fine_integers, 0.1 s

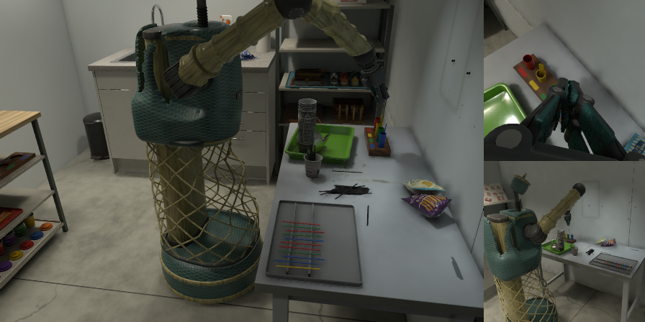R 766 213 249, 36 37 -86, 72 -70 0, 3. Base. Camera 874 -1502 778, -37 82 -45, 92 39 -4
76643,21321,24873,-26177,-11052,-7311,314,0,0,0

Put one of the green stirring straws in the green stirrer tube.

76453,23181,22989,-26177,-11053,-7332,461,-2,1,-3
